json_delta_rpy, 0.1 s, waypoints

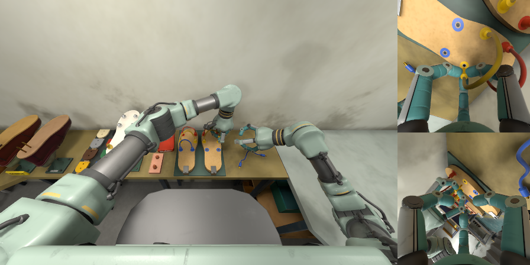R 472 -181 108, 40 68 -61, -91 21 -36, 37, tips 0 -27 133, 23 13 132, -23 13 132. L 518 -103 62, -6 6 -100, 50 86 3, 7, tips 0 12 131, 10 -5 132, -10 -6 131. Base. Head 0 49. Camera 104 -3 581, 66 0 -75, 0 -100 0

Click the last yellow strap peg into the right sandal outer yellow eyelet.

{"right": {"position": {"x": 0.0, "y": -0.2, "z": -0.1}, "rotation": {"roll": -0.7, "pitch": -0.1, "yaw": -0.3}, "thumb": {"thumb_x": 0.0, "thumb_y": 0.1, "thumb_z": 0.0}, "index": {"index_x": 0.1, "index_y": 0.0, "index_z": -0.1}, "middle": {"middle_x": -0.2, "middle_y": 0.2, "middle_z": 0.1}}, "left": {"position": {"x": 0.6, "y": -1.3, "z": -9.6}, "rotation": {"roll": -0.3, "pitch": 0.2, "yaw": -0.1}, "grip": 0.00, "thumb": {"thumb_x": 0.0, "thumb_y": -13.3, "thumb_z": -8.6}, "index": {"index_x": -19.6, "index_y": 11.5, "index_z": -18.5}, "middle": {"middle_x": 18.6, "middle_y": 11.7, "middle_z": -17.9}}, "base": {"forward": 0.2, "left": 0.3, "turn_left": 0.0}, "head": {"pan": 0.8, "tilt": -0.5}}
